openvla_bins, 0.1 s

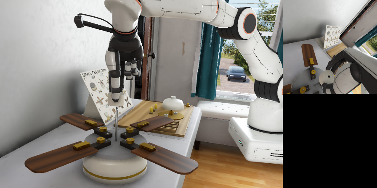R -79 -4 777, -5 97 23, -6 -23 97, 45, tips 21 32 177, 34 97 178, 9 99 178, -14 60 80, -31 59 72. Base. Camera 432, 5 -97 -23

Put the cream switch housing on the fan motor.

128 131 129 128 128 128 56 128 128 128 128 128 128 128 128 128 128 128 128 128 128 128 128 128 128
